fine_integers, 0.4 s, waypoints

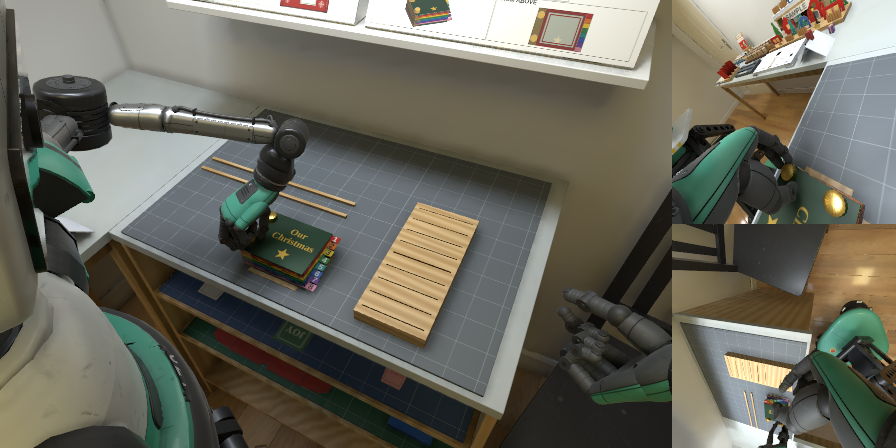R 500 -153 237, 18 97 -13, 1 -13 -99, 6, tips 15 32 124, 15 63 126, 7 44 74, -10 40 66, -21 39 60. L 317 331 70, -1 0 -100, 98 -20 -1, 25, tips 15 -27 124, 24 -67 126, 6 -67 125, -10 -40 62, -22 -40 56. Base. Camera 142 -237 667, 38 59 -71, 81 -59 -6
49965,-15259,23718,-16994,1311,-1638,621,1503,3202,12395,1521,6262,12555,662,4383,7408,-971,4021,6583,-2108,3876,5987,31655,33139,6956,-24294,-19897,134,2483,1527,-2690,12384,2386,-6688,12551,639,-6658,12471,-979,-3978,6197,-2150,-3965,5616,0,0,0

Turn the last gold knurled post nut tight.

49962,-15242,23725,-16995,1310,-1638,642,1508,3240,12399,1522,6213,12544,659,4387,7422,-973,4019,6540,-2082,3869,5992,31558,33210,6957,-16210,-26858,74,2683,1524,-2542,12484,2385,-6714,12551,637,-6752,12469,-978,-3977,6458,-2092,-3909,5861,-5,-5,-2
